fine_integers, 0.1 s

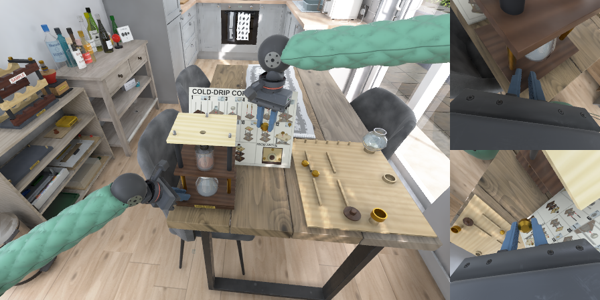R 692 -184 262, 0 0 -100, 64 76 0, 27. L 622 86 43, 41 -58 -70, -82 -57 0, 16. Base. Camera 143 -8 652, 75 -7 -66, -9 -100 0
69190,-18383,26248,-10768,-29501,-51,2697,62171,8557,4349,23151,-12038,9692,1596,0,0,0

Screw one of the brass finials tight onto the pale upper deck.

70469,-15174,28968,-8208,-30306,-15,2097,62263,8468,3719,23218,-12051,9609,1590,4,4,2
